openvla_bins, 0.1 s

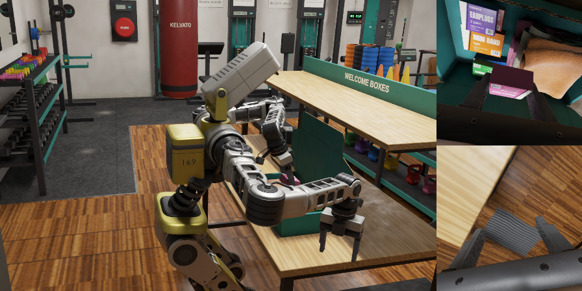R 344 306 1179, -2 94 33, 85 19 -48, 80. L 261 124 1513, 36 84 40, -24 -33 91, 55. Base. Camera 750, 2 -94 -33

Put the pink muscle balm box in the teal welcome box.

128 128 128 128 128 128 187 131 135 119 128 129 125 122 128 128 128
